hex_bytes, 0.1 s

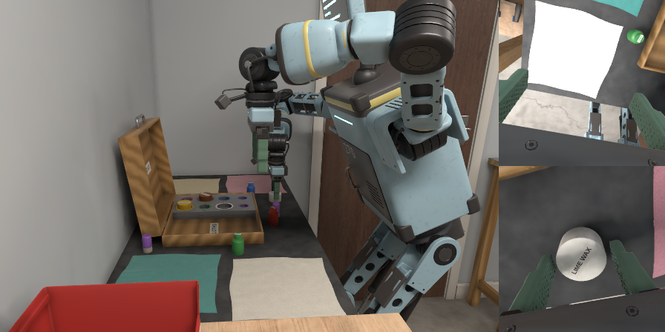R 105 500 1327, 0 100 1, -7 -1 100, 60. L 23 211 778, 0 100 0, -7 0 100, 110. Base. Camera 1332, 0 28 96, 100 0 0

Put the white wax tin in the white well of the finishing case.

7FE8008048008008007E7800800800800800800000800800800
